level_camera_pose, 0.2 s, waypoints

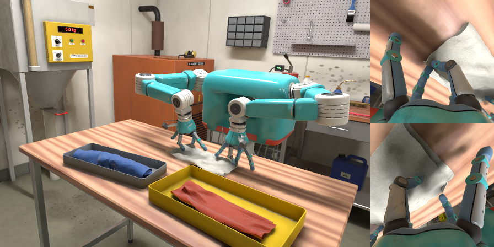R 31 421 1105, 15 97 18, 64 -23 73, 47, tips 0 -30 124, 92 0 112, 0 30 123, -95 0 110. L 207 422 949, 0 100 1, -66 1 -75, 0, tips 0 7 122, 76 0 122, 0 -6 123, -83 0 119. Base. Camera 450, 1 28 96, 100 -4 0
R508605526515597518564477573047t500500500i500500500m500500500r500500500 L552605487500600501434501425000t500500500i500500500m500500500r500500500 B500500500

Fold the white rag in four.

R508600528509599511565485574035t500507498i504500497m500492498r500500499 Lt500479485m500533472r498500498
